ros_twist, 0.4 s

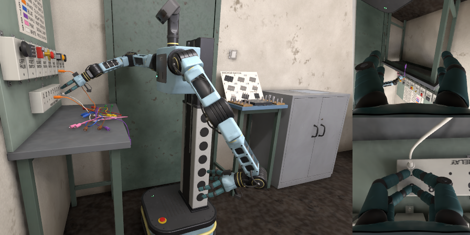R 633 -316 958, 84 -1 -54, 2 100 1, 3, tips 18 -9 128, 19 10 128, -19 6 127, -19 -4 127. L 3 365 605, 64 -67 -39, 68 72 -12, 112, tips 19 66 131, 19 -66 131, -19 -66 131, -19 66 131. Base. Camera 420 1070 1101, -34 -91 -24, -94 34 2

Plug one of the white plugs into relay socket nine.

right_twist: {linear: {x: -0.002, y: -0.001, z: 0.003}, angular: {x: 0.00, y: -0.25, z: -0.01}}
right_gripper: {position: 0.000}
right_thumb: {thumb_x: 0.002, thumb_y: -0.026, thumb_z: 0.014}
right_index: {index_x: -0.005, index_y: 0.042, index_z: 0.034}
right_middle: {middle_x: 0.000, middle_y: 0.037, middle_z: 0.023}
right_ring: {ring_x: 0.000, ring_y: -0.036, ring_z: 0.024}
left_twist: {linear: {x: 0.000, y: 0.000, z: 0.000}, angular: {x: 0.00, y: 0.00, z: 0.00}}
left_gripper: {position: 0.112}
left_thumb: {thumb_x: 0.000, thumb_y: 0.000, thumb_z: 0.000}
left_index: {index_x: 0.000, index_y: 0.000, index_z: 0.000}
left_middle: {middle_x: 0.000, middle_y: 0.000, middle_z: 0.000}
left_ring: {ring_x: 0.000, ring_y: 0.000, ring_z: 0.000}
cmd_vel: {linear: {x: 0.000, y: 0.000}, angular: {z: 0.000}}
